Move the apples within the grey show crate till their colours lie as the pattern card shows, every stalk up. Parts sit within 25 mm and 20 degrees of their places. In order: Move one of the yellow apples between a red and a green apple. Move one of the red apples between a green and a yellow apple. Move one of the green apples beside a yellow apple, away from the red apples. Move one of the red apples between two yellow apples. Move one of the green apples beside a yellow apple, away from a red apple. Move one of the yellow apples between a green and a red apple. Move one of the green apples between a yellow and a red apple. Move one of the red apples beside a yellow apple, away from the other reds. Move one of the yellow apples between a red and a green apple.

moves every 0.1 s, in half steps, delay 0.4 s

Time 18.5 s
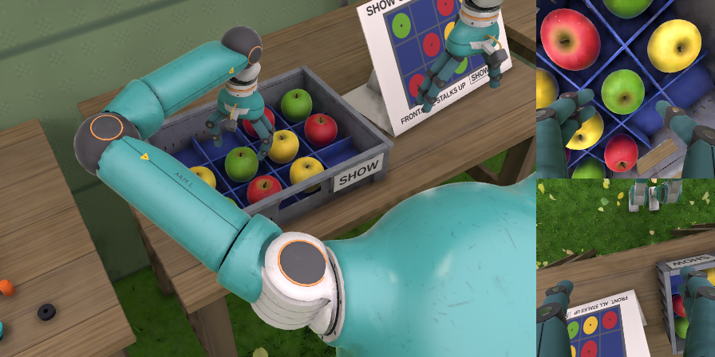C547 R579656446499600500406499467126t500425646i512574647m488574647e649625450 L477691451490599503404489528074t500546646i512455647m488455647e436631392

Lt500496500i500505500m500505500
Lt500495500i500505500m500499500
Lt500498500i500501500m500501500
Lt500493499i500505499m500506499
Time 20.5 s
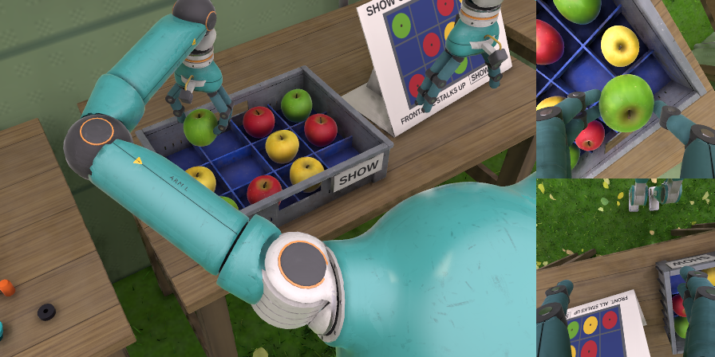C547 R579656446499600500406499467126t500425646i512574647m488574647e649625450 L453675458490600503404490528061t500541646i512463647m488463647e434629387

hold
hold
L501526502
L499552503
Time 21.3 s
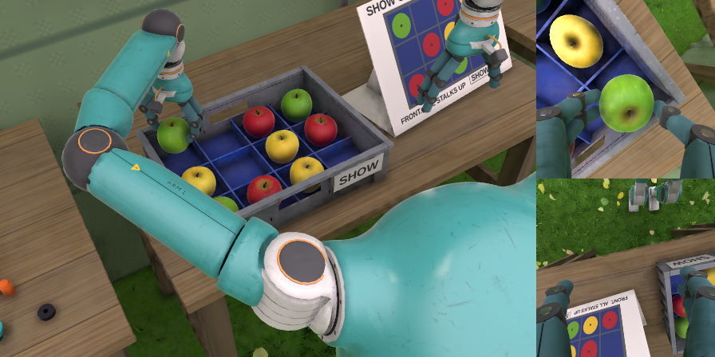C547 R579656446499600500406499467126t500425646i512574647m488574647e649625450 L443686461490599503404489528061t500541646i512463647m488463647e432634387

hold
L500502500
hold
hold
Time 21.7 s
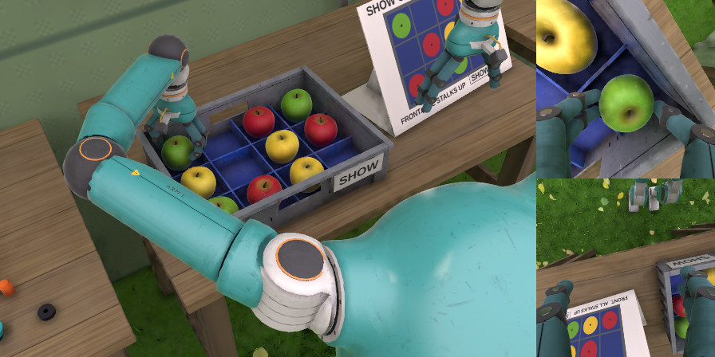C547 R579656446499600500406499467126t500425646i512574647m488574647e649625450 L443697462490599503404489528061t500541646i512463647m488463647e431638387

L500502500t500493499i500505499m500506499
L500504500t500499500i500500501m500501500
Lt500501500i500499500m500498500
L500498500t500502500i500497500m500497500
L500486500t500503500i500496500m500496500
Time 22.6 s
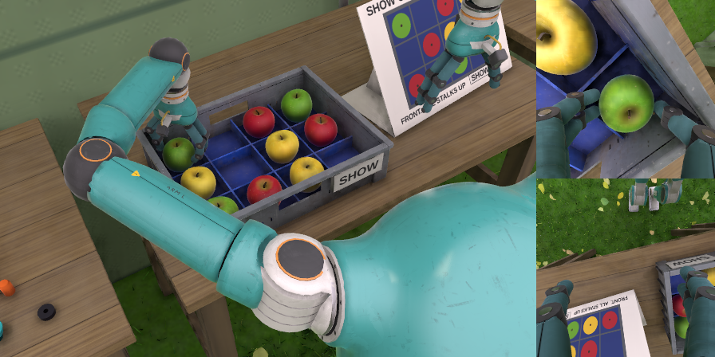C547 R579656446499600500406499467126t500425646i512574647m488574647e649625450 L443696462490599503404490528067t500544645i512460647m488460647e431638387

L558446511500528500500
L588466517500542500500
L607480520500552500500
L614492522500556500500
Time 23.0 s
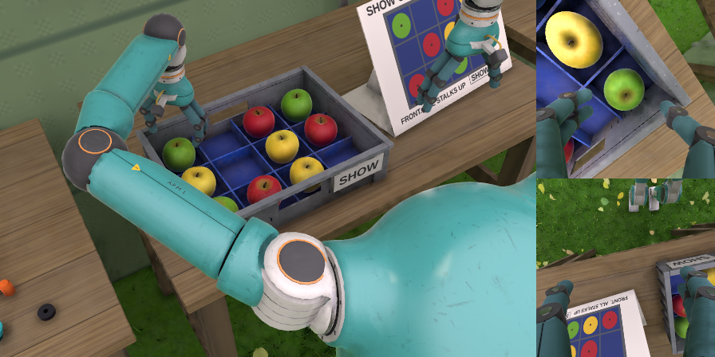C547 R579656446499600500406499467126t500425646i512574647m488574647e649625450 L446681462490599504406489532083t500551646i512451647m488451647e433631387

L617498523499558498500
L614502522499556498500e545494549
L614500522500556500500
L616500521500556500500
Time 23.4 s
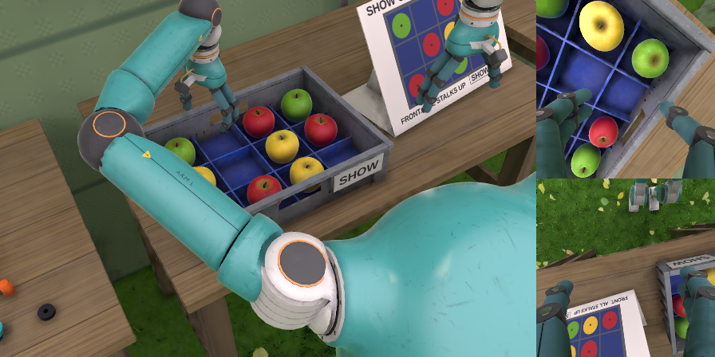C547 R579656446499600500406499467126t500425646i512574647m488574647e649625450 L468676466492599507423489563084t500551646i512450647m488450647e439629395

L616502521499556498500
L614506522501556497500
L609512521501554497500
L588524517500544500500
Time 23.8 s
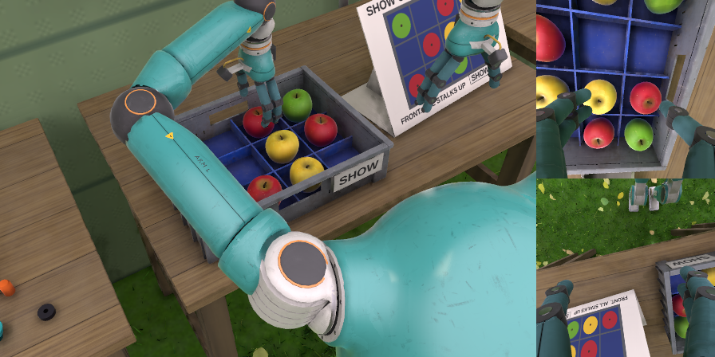C547 R579656446499600500406499467126t500425646i512574647m488574647e649624450 L493676470495599509457490590084t500551646i512450647m488450647e450628406

L563534512500530500500
L533524506502516499500
hold
hold
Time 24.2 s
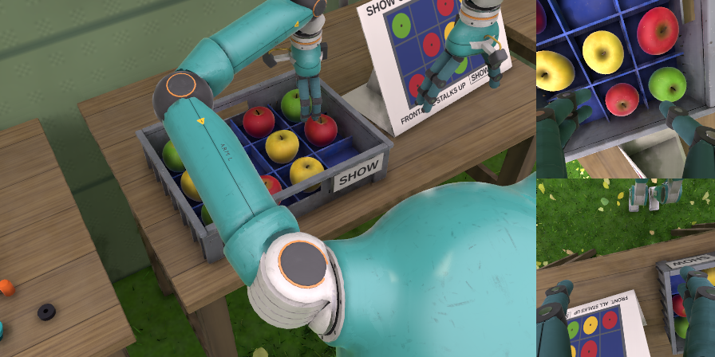C547 R579656446499600500406499467126t500425646i512574647m488574647e649624450 L516679475499600510495490599084t500551646i512450647m488450647e464631416

hold
L500526500t500494500i500504500m500504500
L497554499t500493500m500505500
L497564499i500505500
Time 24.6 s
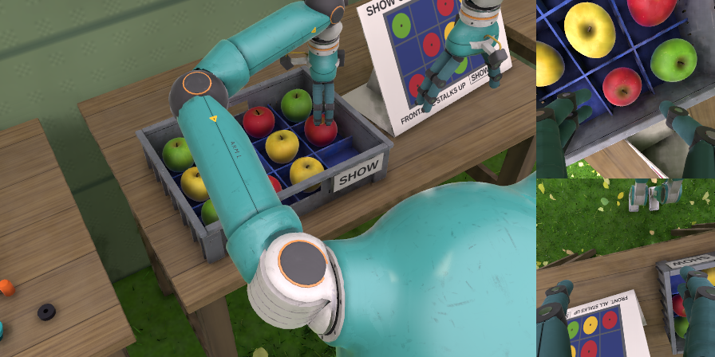C547 R579656446499600500406499467126t500425646i512574647m488574647e649624450 L521682475500599511502489599084t500551646i512450647m488450647e466632418

L498556501t500498500i500505500m500505500
L500542500i500505500m500505500
L502524499i500505500m500505500
L500510500t500497500i500505500m500505500
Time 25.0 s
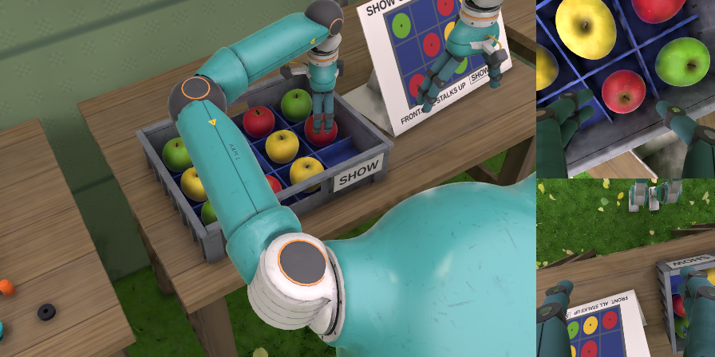C547 R579656446499600500406499467126t500425646i512574647m488574647e649625450 L520691475500599511502489599074t500545646i512454647m488454647e465637418

Lt500496500i500505500m500505500
Lt500495500i500505500m500505500
L500500500t500498500i500502500m500502500
Lt500493499i500505499m500505499
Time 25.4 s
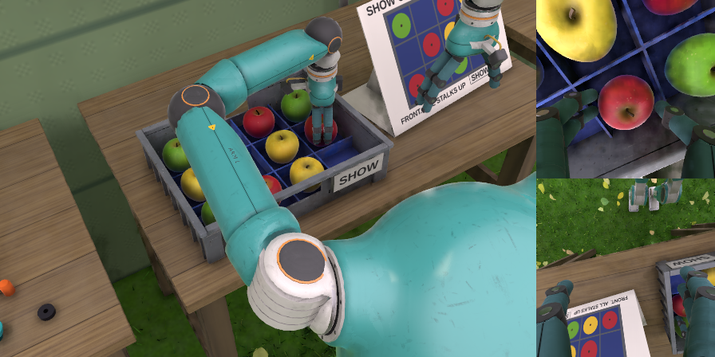C547 R579656446499600500406499467126t500425646i512574647m488574647e649624450 L520698475500599511502489599066t500543646i512460647m488460647e464640419

Lt500487499i500509499m500509499
L500498500t500486498i500510498m500510498
L500480500t500485498i500511499m500511499
L500458500m500512499e505470496
L500432500i500511499
L497414497
L475420486500502500500
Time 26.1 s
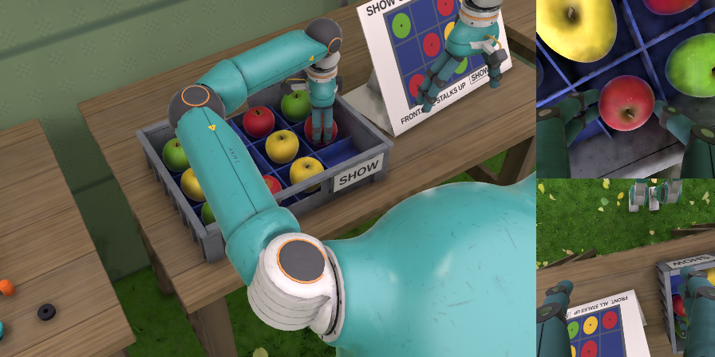C547 R579656446499600500406499467126t500425646i512574647m488574647e649625450 L520695475500599511502489599062t500541645i512462647m488462646e464640419

L450438472500504500500
L424462459500506500500
L409480450497508499500
L401492447498508501500
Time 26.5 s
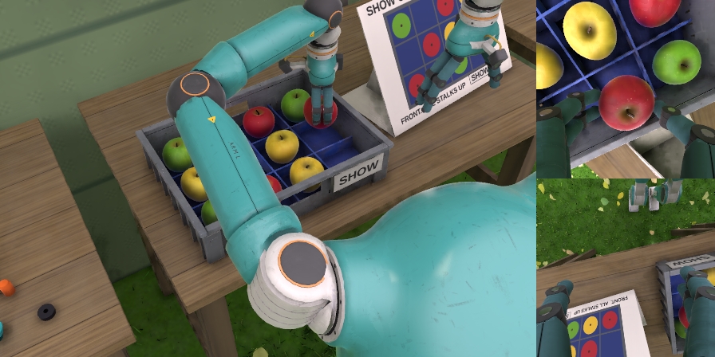C547 R579656446499600500406499467126t500425646i512574647m488574647e649625450 L518680474500599511502489599062t500541645i512462647m488462647e464631416

L401496447500508500500
L403504446500508500500
L408514446498508501500
L425532457498508501500
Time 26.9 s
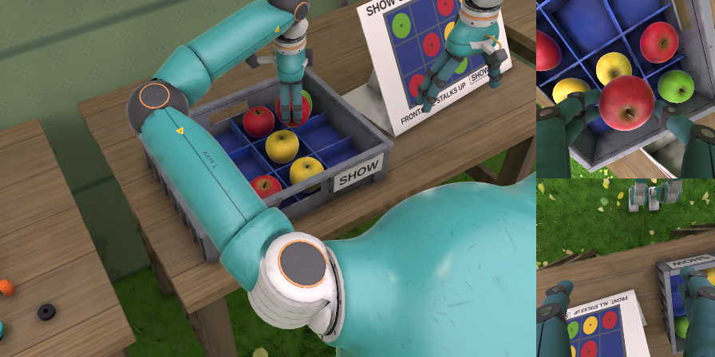C547 R579656446499600500406499467126t500425646i512574647m488574647e649625450 L499675464501599511508489599062t500541645i512462647m488462647e448629404

L447544469e463516450
L472532483498502501500e483504472
Le494502491
hold
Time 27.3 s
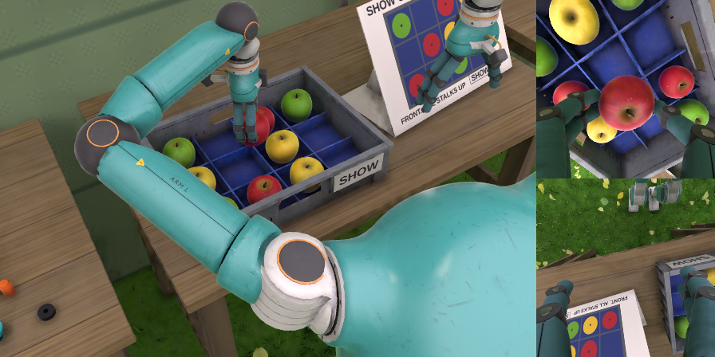C547 R579656446499600500406499467126t500425646i512574647m488574647e649625450 L480678453502599511514489598062t500541645i512462647m488462647e433633388

L501498502
L498504501
L501526502
L503550501
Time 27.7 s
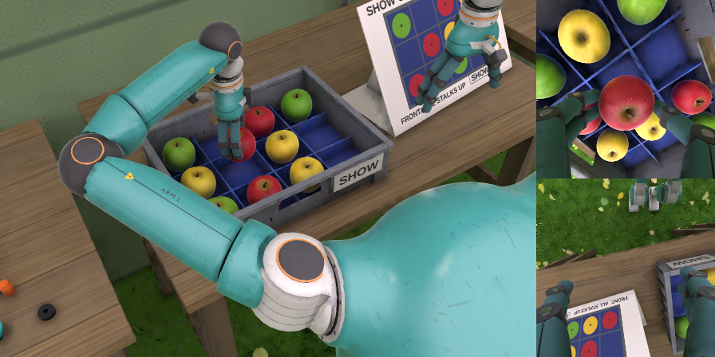C547 R579656446499600500406499467126t500425646i512574647m488574647e649625450 L477682451502599510515490598062t500541645i512462647m488462647e431634385

L504560500
L502556499
L500538500
L500522500
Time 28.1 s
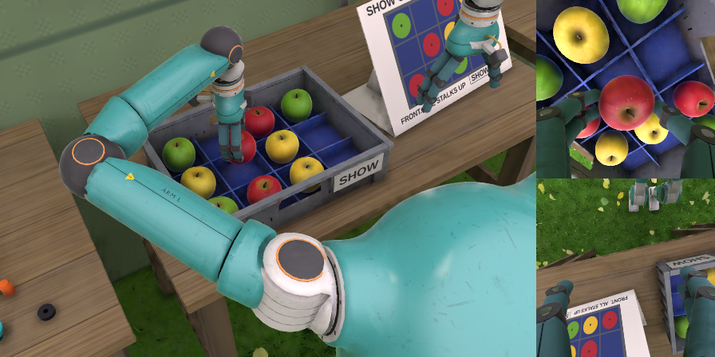C547 R579656446499600500406499467126t500425646i512574647m488574647e649625450 L477688451502600510515490598062t500541645i512462647m488462647e430636386

hold
hold
hold
L500500500t500493499i500506499m500506499
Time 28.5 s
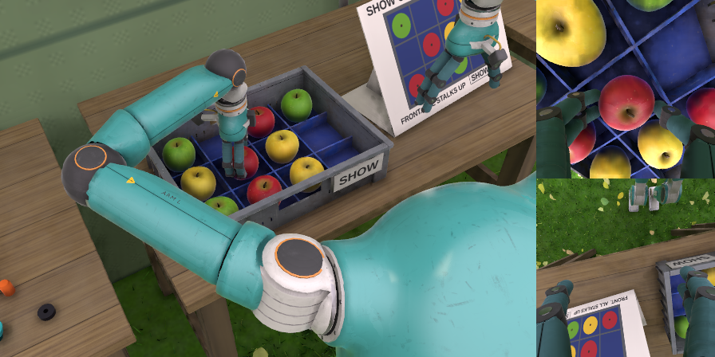C547 R579656446499600500406499467126t500425646i512574647m488574647e649625450 L477697451502600510515490598062t500541645i512462647m488462647e430640386

L500502500t500501500i500501500m500501500
Lt500501500i500498500m500498500
L500496500t500502500i500497500m500497500
L500484500t500503500i500496500m500496500
L500466500t500507500i500491500m500492500
L499438498t500507500i500490500m500491500e505472496
L503418503500502500500e512462502
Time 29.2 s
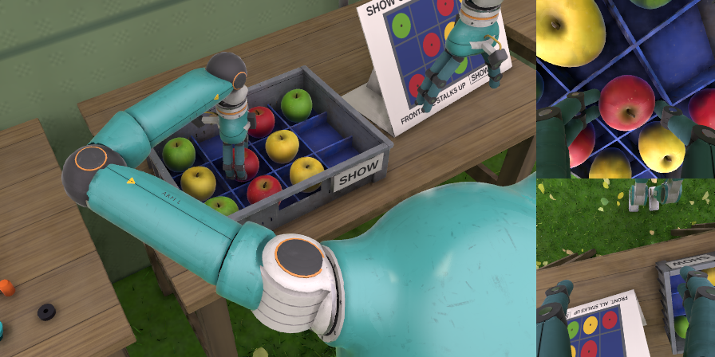C547 R579656446499600500406499467126t500425646i512574647m488574647e649625450 L477698451502599510515490598066t500544645i512461647m488460647e430640386

L519424527
L536448552500504500500
L553468580500508500500
L566482596500508500500
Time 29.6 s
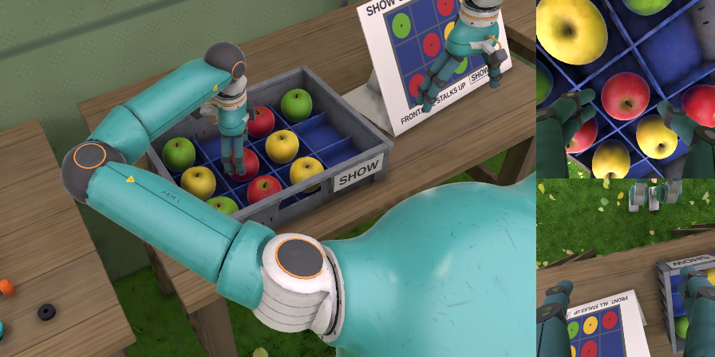C547 R579656446499600500406499467126t500425646i512574647m488574647e649624450 L477687451502599510515490598081t500550645i512452647m488452647e431634386

L573492602500508500500
L573500602502508499500
L571508603502508499500
L568516600503508501500
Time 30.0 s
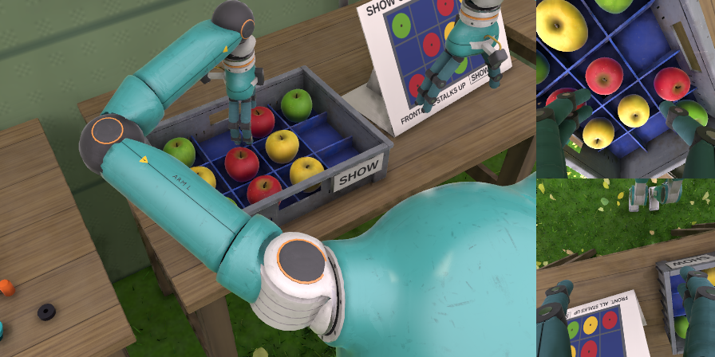C547 R579656446499600500406499467126t500425646i512574647m488574647e649624450 L486677464502599510519490598084t500551645i512450647m488450647e443632401

L556528581503508501500
L540534557
L519526531502502499500
L504510511
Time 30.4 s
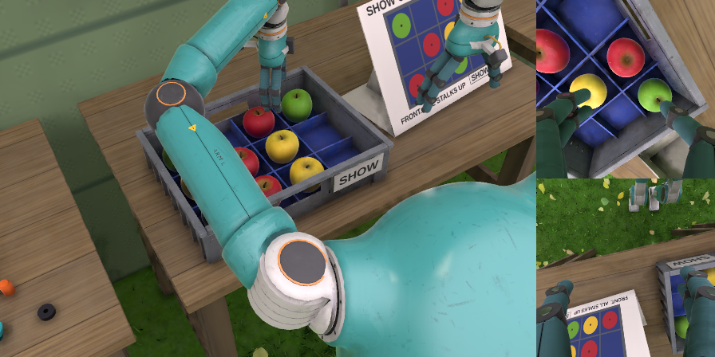C547 R579656446499600500406499467126t500425646i512574647m488574647e649624450 L502677487503600509525490596084t500551645i512450647m488450647e467634419

hold
hold
L498526501t500494500i500504500m500504500
L496552501t500493500
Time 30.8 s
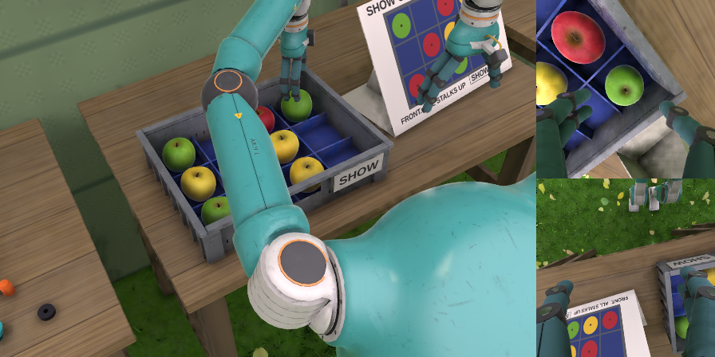C547 R579656446499600500406499467126t500425646i512574647m488574647e649624450 L509682497503599510528490595084t500551645i512450647m488450647e478637424

L496562501i500504500m500505500
L500556500500498500500t500498500i500505500m500505500
L502542499i500505500m500505500
L500524500i500505500m500505500
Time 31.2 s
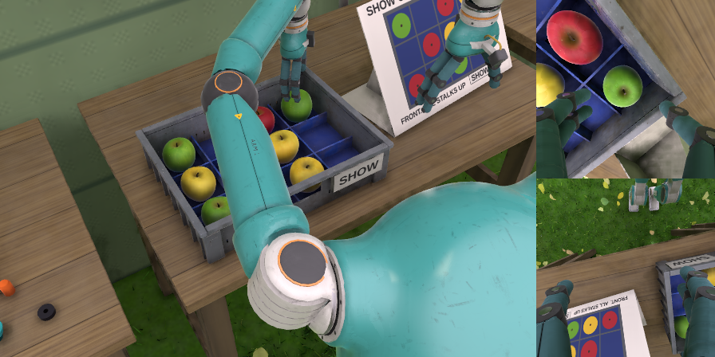C547 R579656446499600500406499467126t500425646i512574647m488574647e649624450 L509686498503599510528489595080t500548645i512451647m488452647e476640424

L499512498t500498500i500505500m500505500
Lt500495500i500505500m500505500
Li500505500m500505500
Lt500501500i500505500m500500499
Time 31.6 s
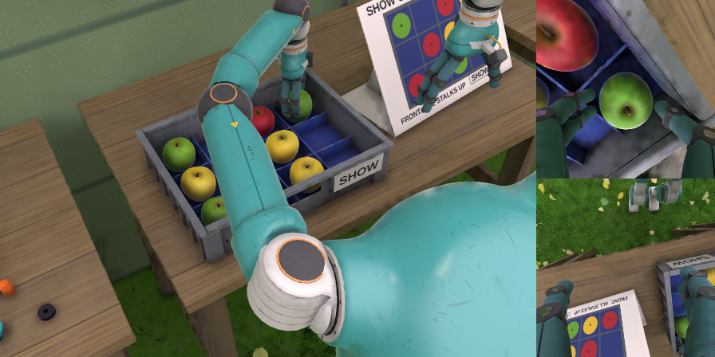C547 R579656446499600500406499467126t500425646i512574647m488574647e649624450 L508696498503599510527489596071t500545645i512457647m488457647e475645424

Lt500497500i500502500m500503500
Lt500491499i500506499m500506499
L501496502t500485499i500509499m500510499
L501480502t500485499i500510499m500510499
L500458500t500485498i500511498m500512498
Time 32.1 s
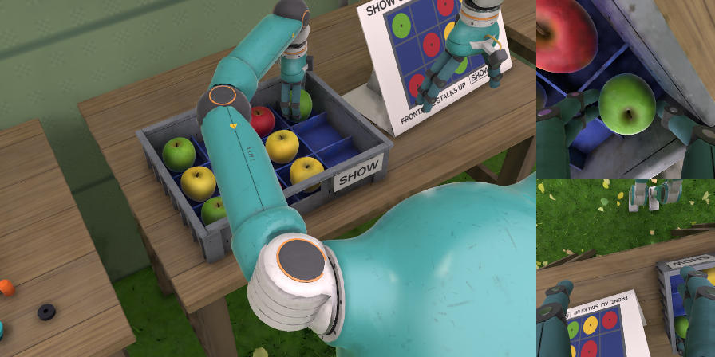C547 R579656446499600500406499467126t500425646i512574647m488574647e649624450 L508697497503599510527489596067t500545646i512461647m488461646e474645424

L502432499
L502414495i500512498
L514420475m500512499
L525438454
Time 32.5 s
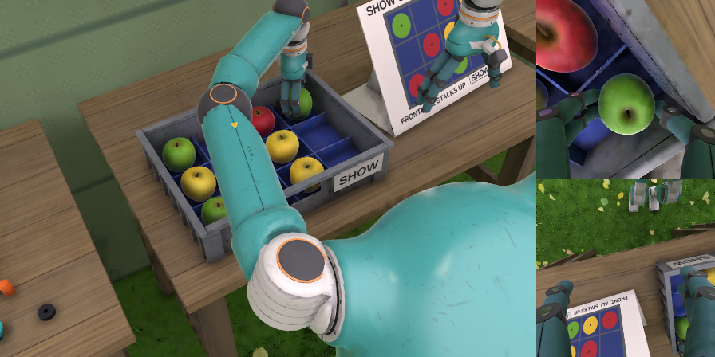C547 R579656446499600500406499467126t500425646i512574647m488574647e649624450 L508693498503599510527489596063t500542646i512462647m488461647e475643424

L537466430e458466476
L544492416e451478474
L539522424500500500500e458498482
L528542446e471516492
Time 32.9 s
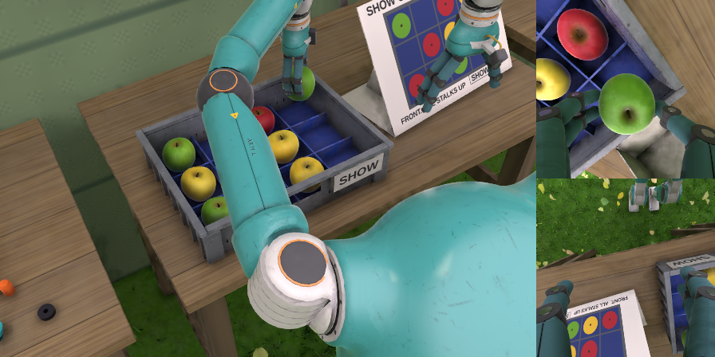C547 R579656446499600500406499467126t500425646i512574647m488574647e649624450 L511677492503599510527489596063t500542646i512462647m488462647e474634422

L515532473
L505510491
hold
hold
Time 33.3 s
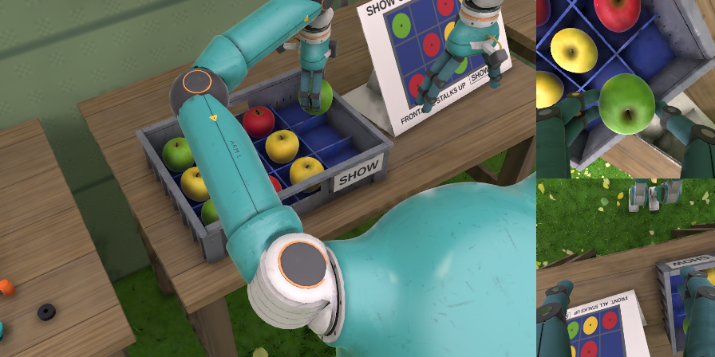C547 R579656446499600500406499467126t500425646i512574647m488574647e649625450 L519681477503599511527489596063t500542645i512462647m488462647e465633417

L500528500
L502556499
L502564499
L500554500
L500538500
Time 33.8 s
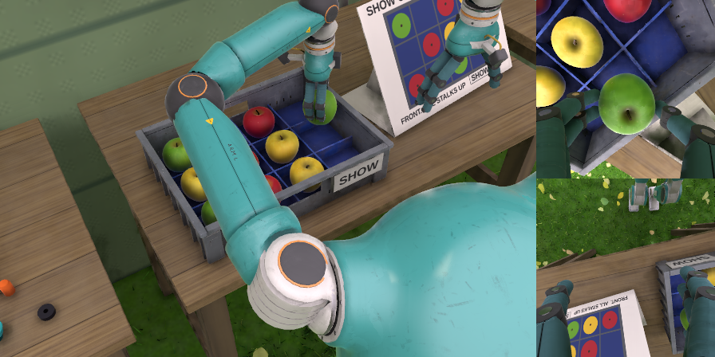C547 R579656446499600500406499467126t500425646i512574647m488574647e649625450 L520682476503599510527489596063t500542645i512462647m488462647e464634418

L500522500
L500508500
L500502500
hold
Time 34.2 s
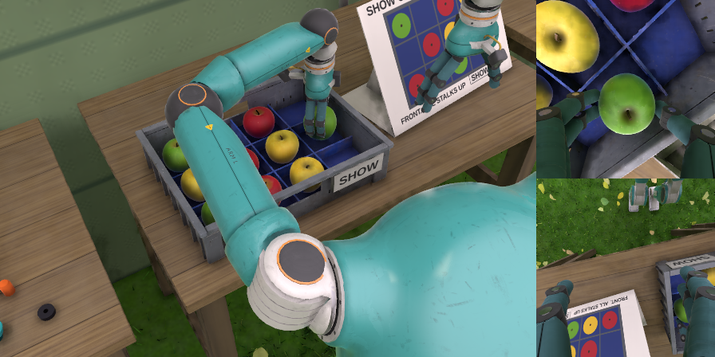C547 R579656446499600500406499467126t500425646i512574647m488574647e649625450 L520696475503599510527490596063t500542645i512462647m488462647e463641418

hold
L500502500t500493499i500506499m500506499
Lt500501500i500501500m500501500
Lt500501500i500498500m500498500
L500496500t500502500i500497500m500497500
L500482500t500503500i500496500m500496500
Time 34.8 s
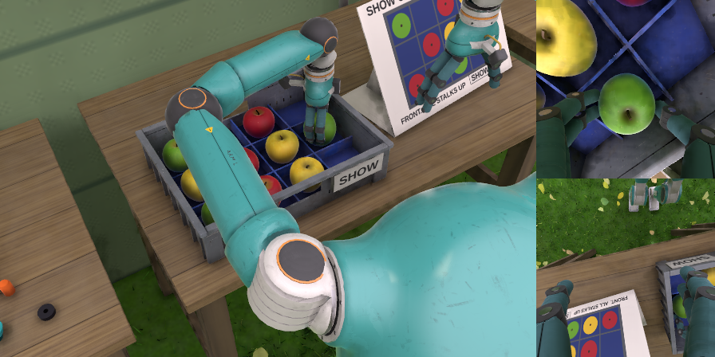C547 R579656446499600500406499467126t500425646i512574647m488574647e649625450 L520698476503599510527489596064t500542645i512462647m488462647e463641419

L500464500t500507500i500491500m500491500
L500438500i500491500m500491500
L499420496501504502500
L494426481501524502500
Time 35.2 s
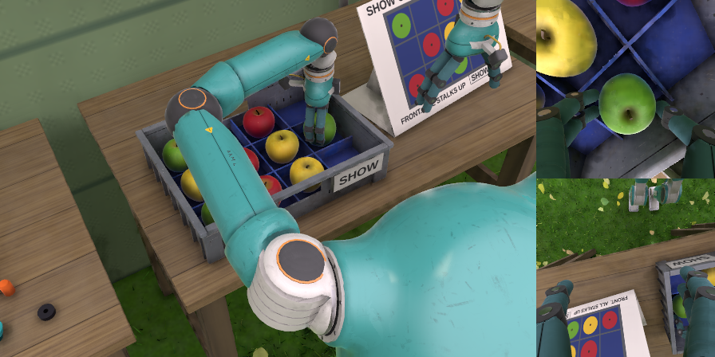C547 R579656446499600500406499467126t500425646i512574647m488574647e649625450 L520697476503599510527489596068t500545645i512460647m488459647e463641418

L487444462500548500500
L482466445498570501500
L477482432498586501500
L476492428500592500500
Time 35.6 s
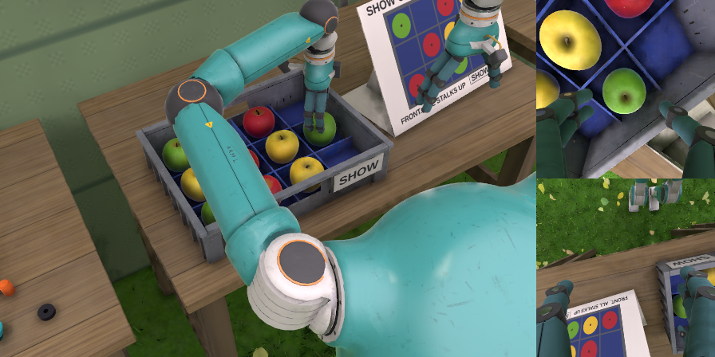C547 R579656446499600500406499467126t500425646i512574647m488574647e649625450 L520683475503599511531489594083t500551645i512451647m488451647e463633417

L478498427499592498500e449506464
L478506427497592499500e454510466
L478514429498590501500
L482526443500572500500
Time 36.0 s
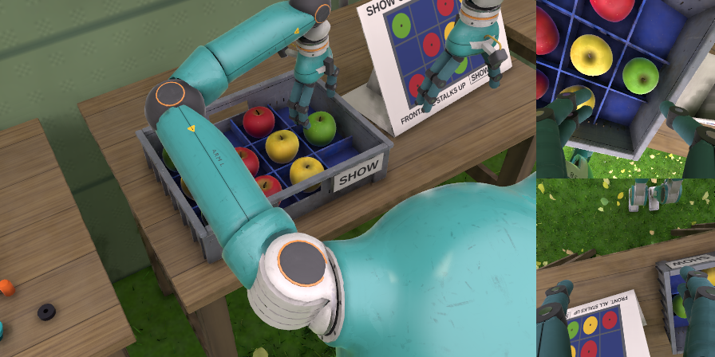C547 R579656446499600500406499467126t500425646i512574647m488574647e649625450 L516676462507599507576490564084t500551645i512450647m488450647e453634410

L486532460500552500500
L494524479498528501500
hold
hold
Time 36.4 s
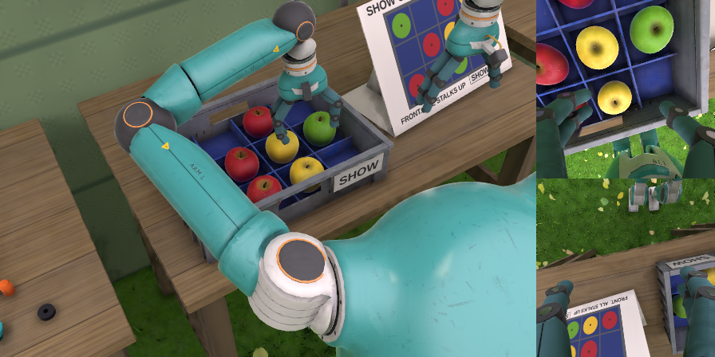C547 R579656446499600500406499467126t500425646i512574647m488574647e649625450 L511678446510599501599490503084t500551645i512450647m488450647e444637403

hold
L501526497t500494500i500504500m500504500
L502552495t500493500i500505500m500505500
L501562497i500505500
